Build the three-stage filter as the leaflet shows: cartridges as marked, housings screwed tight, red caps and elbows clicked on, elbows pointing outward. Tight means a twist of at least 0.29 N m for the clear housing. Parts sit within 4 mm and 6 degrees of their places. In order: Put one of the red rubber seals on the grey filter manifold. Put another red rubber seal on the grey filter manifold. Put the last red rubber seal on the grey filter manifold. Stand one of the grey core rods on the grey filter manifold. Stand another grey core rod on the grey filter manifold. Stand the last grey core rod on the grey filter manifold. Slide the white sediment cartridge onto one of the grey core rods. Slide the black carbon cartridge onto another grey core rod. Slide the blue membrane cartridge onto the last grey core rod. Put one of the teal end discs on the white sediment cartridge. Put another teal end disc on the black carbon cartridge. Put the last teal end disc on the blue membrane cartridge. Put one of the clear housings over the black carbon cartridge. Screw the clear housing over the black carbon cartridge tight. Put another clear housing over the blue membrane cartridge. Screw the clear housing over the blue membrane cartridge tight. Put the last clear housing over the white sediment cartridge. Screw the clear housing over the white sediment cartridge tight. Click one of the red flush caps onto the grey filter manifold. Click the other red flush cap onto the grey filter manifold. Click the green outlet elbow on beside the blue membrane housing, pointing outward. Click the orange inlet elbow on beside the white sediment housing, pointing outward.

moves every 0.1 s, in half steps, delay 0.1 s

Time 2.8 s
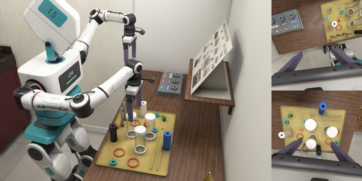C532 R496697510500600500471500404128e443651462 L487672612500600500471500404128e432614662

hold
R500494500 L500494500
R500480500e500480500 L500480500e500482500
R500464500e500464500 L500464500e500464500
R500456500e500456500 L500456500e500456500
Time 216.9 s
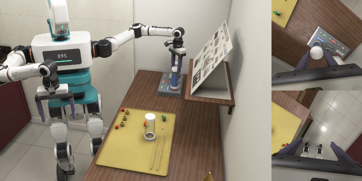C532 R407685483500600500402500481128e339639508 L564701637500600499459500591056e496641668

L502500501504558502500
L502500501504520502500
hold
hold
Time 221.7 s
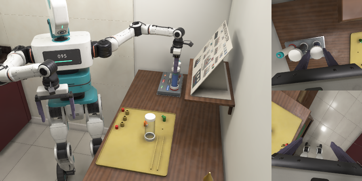C532 R407685483500600500402500481128e339639508 L564701637499600501469500405057e496637668

L503502499499604502500
L501502498499604502500
L501502498497604501500
L501502498497604501500
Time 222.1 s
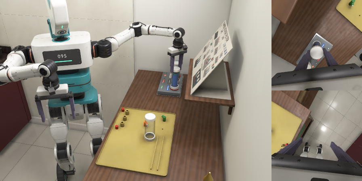C532 R407685483500600500402500481128e339639508 L564702638499600502410500456057e496638668

L501502498498604504500
L501502498498604504500
L501502498498606504500
L500502500498606504500
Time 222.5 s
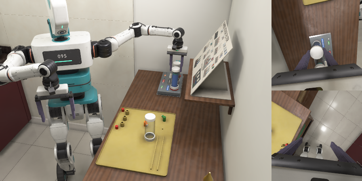C532 R407685483500600500402500481128e339639508 L564702638500600501406500534057e496639668

L498502499500604504500e506508496
L498502499500604504500
L498502499501604503500
L498502499501596503500
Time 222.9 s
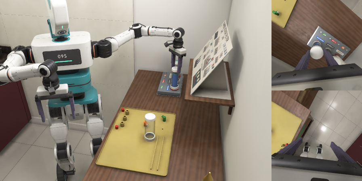C532 R407685483500600500402500481128e339639508 L564702637500600500468500595057e496641668

L498502499501560503500
hold
L498502499502502501500
hold
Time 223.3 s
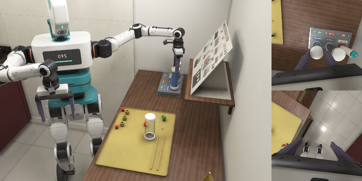C532 R407685483500600500402500481128e339639508 L564702637500600500494500600057e496641668

L500500500500500500500
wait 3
L500500500502494501514
L500502500502482501512
L500502500502448501500
L500502500503414499500
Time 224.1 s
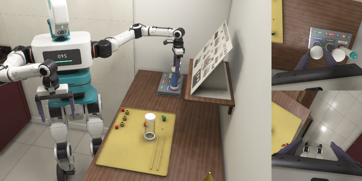C532 R407685483500600500402500481128e339639508 L564702637499600500488500599057e496641668

L500502500504400500500
L499500502502398501500
L500500500500398500500
L499500502503398499500
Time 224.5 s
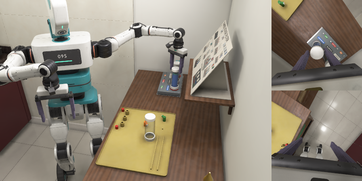C532 R407685483500600500402500481128e339639508 L564702637499600501426499568069e496640668

L500500500503398499500
L500500500501398498500e503500499
L500500500500400500500
L500500500500400500500
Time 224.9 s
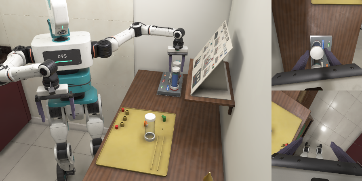C532 R407685483500600500402500481128e339639508 L564702637499600501400499496069e496638668

L500500500501398498500
L500500500503398499500
L500500500500398500500
L501500498500398500500
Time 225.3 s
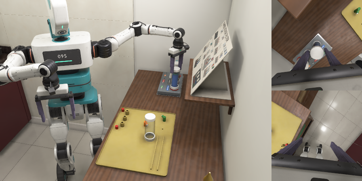C532 R407685483500600500402500481128e339639508 L564702638499600501432501427069e496637667

L499498502501398498500
L500500500501398498500e500496500
L500500500500398500500
L501500498500400500500
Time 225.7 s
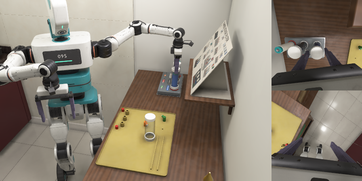C532 R407685483500600500402500481128e339639508 L564702638499600501504501400069e496635667

L500500500501400498500
L500500500501398498500
L500500500501398498500
L500500500500398500500
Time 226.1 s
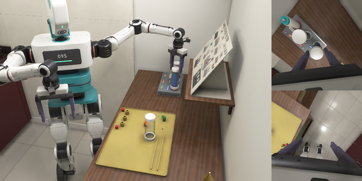C532 R407685483500600500402500481128e339639508 L564702637499600501573501432069e496633667

L500500500500398500500
L500500500501398498500e498494499
L500500500501398498500
L500500500501406498483
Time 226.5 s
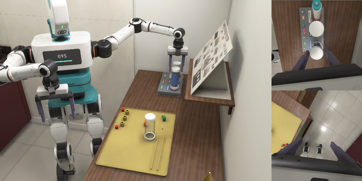C532 R407685483500600500402500481128e339639508 L564702637499600501600501503069e496630666

L500500500500436500500
L500500500500478500500
L500500500500536500500
L500500500500582500500
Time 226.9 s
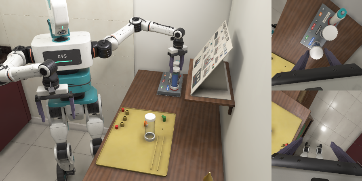C532 R407685483500600500402500481128e339639508 L564702637499600501587500549069e496629666

L502500501499600502500
L502500501499604502500
L502500501499604502493
L502500501499604502504
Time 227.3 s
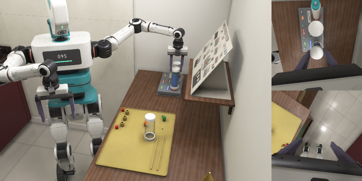C532 R406685483500600500402500481128e339639508 L564702637499600501596501471057e496632667

L502500501499606502500
L502500501499606502500
L502500501499604502500
L502500501500604500500
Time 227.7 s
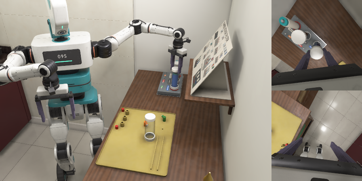C532 R407685483500600500402500481128e339639508 L564702637499600500554501416057e496634667

L502500501500604500500
L502500501500604500500
L502500501500604500500
L502500501499604502500
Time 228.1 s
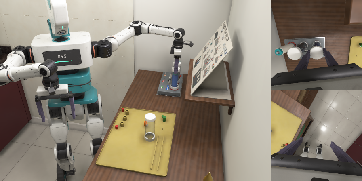C532 R407685483500600500402500481128e339639508 L564702637499600501478501402057e496636667

L502500501497604501500e501518503
L503500499497604501500
L503500499496604503500
L503500499498604504500
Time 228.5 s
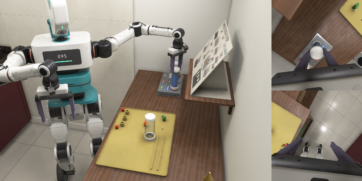C532 R407685483500600500402500481128e339639508 L564702638500600502415501448057e496638668

L501500498498604504500
L500500500498604504500
L500500500498604504500
L500500500500604504500
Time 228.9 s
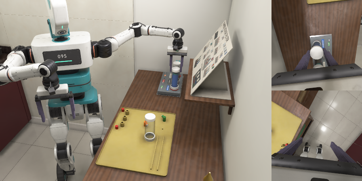C532 R407685483500600500402500481128e339639508 L564702638501600501403500525057e496639668

L500500500500604504500
L500500500501604503500
L500500500501604503500
L500500500502598501500
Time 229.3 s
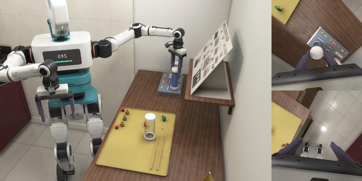C532 R407685483500600500402500481128e339639508 L564703637500600500459500591057e496641668

L500500500502560501500
L500500500502520501500
hold
hold
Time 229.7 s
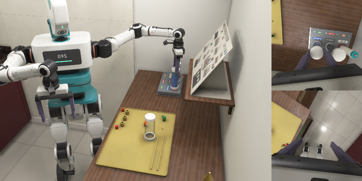C532 R407685483500600500402500481128e339639508 L564703637499600500495500600057e496641668

L500500500503494499515
L500500500503482499512
L500500500503450499500
L500500500503416499500e500502500
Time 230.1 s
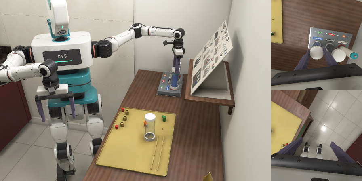C532 R407685483500600500402500481128e339639508 L564703637499600500489500599057e496641668

L500500500502400501500
L500500500502398501500
L499500502503398499500
L500500500503398499500
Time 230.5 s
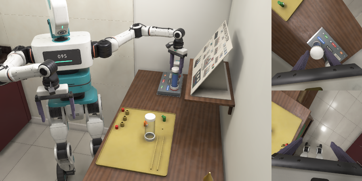C532 R407685483500600500402500481128e339639508 L564703637499600501427499568069e496640668

L500500500501398498500
L500500500501398498500
L500500500500398500500
L500500500500398500500e500502500
